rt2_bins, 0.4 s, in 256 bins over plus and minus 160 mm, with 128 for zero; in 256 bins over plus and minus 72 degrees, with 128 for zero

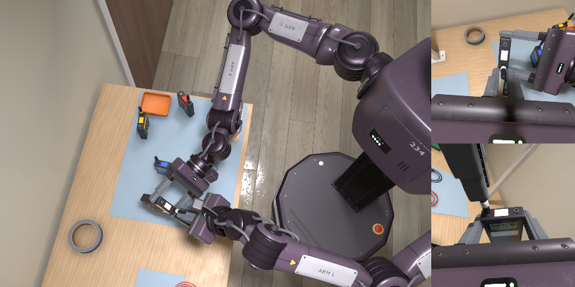R 647 -249 224, 96 18 -23, 29 -63 72, 65. L 617 -192 257, 37 -62 -69, -88 -47 -6, 13. Camera 686 40 1302, -22 -30 -93, -81 58 0

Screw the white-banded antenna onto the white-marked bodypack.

0 128 128 128 128 128 128 128 128 129 128 126 131 131 241
